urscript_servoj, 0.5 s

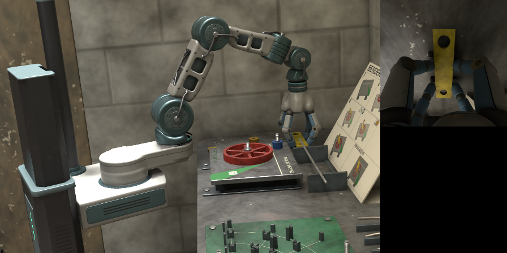R joints 2 9 24 95 0 61 59, 623 -84 25, -1 0 -100, 33 -94 0, 53, tips 0 -35 158, 37 0 158, 0 36 158, -36 0 158. Torso joints 515. Base. Camera -379 -1489 572, 39 88 -27, 90 -43 -9
servoj([0.0287, 0.1634, 0.4114, 1.6621, 0.0083, 1.0726, 1.0378])
rq_move(171)
set_thumb([0.000, -0.035, 0.158])
set_index([0.037, 0.000, 0.158])
set_middle([0.000, 0.036, 0.158])
set_ring([-0.036, 0.000, 0.158])
set_torso([0.515])
set_base([0.000, 0.000, 0.0000])

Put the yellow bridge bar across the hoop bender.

servoj([0.0299, 0.1630, 0.3971, 1.6499, 0.0083, 1.0987, 1.0364])
rq_move(202)
set_thumb([0.000, -0.006, 0.143])
set_index([-0.006, 0.000, 0.133])
set_middle([0.000, -0.006, 0.133])
set_ring([0.006, 0.000, 0.133])
set_base([0.000, 0.000, 0.0001])
